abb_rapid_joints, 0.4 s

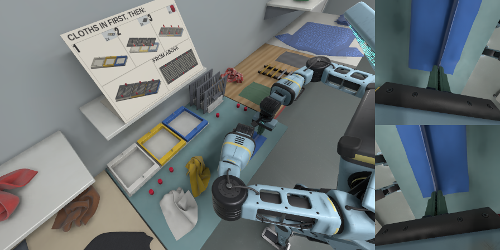R joints 110 23 -102 104 83 -78 -8, 441 -62 33, -1 0 -100, 100 0 -1, 2. L joints 110 39 -102 111 82 -78 -16, 445 159 34, -1 1 -100, -100 0 1, 2. Torso joints 427. Base. Camera 282 596 821, 50 -42 -76, -71 -69 -9
T_ROB_R: MoveAbsJ [110.1,22.9,-102.1,104.3,83.1,-77.8,-7.8], vmax, fine, tool0;
T_ROB_R: g_MoveTo 2.3;
T_ROB_L: MoveAbsJ [109.6,38.5,-101.6,110.9,81.6,-78.5,-16.2], vmax, fine, tool0;
T_ROB_L: g_MoveTo 2.3;
Set_torso [427.3];
Set_base [0.0,0.0,0.0];

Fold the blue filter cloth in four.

T_ROB_R: MoveAbsJ [109.8,22.8,-102.3,104.1,82.8,-77.6,-7.7], vmax, fine, tool0;
T_ROB_R: g_MoveTo 0.0;
T_ROB_L: MoveAbsJ [109.3,38.5,-101.7,111.0,81.2,-78.3,-16.1], vmax, fine, tool0;
T_ROB_L: g_MoveTo 0.0;
Set_base [0.0,0.2,0.0];
